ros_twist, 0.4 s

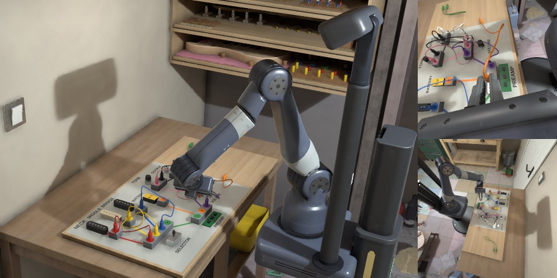R 371 129 132, 13 -69 -71, -98 -18 0, 11. Base. Camera -272 1505 1035, 37 -82 -43, -90 -43 5

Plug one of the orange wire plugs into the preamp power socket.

twist: {linear: {x: 0.001, y: -0.001, z: -0.096}, angular: {x: 0.00, y: 0.00, z: 0.00}}
gripper: {position: 0.000}
cmd_vel: {linear: {x: 0.000, y: 0.000}, angular: {z: 0.000}}
